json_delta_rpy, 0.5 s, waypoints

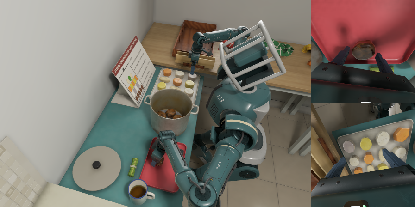R 277 -364 160, 0 0 -100, 0 100 0, 110. L 350 270 36, 16 -5 -99, 27 96 0, 78. Base. Camera 252 782 985, 16 -67 -73, -97 -26 3

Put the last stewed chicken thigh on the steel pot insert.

{"right": {"position": {"x": 0.0, "y": 0.0, "z": -0.2}}, "left": {"position": {"x": -0.2, "y": 0.1, "z": -0.1}, "grip": 0.60}, "base": {"forward": -0.2, "left": -0.1, "turn_left": 0.0}}
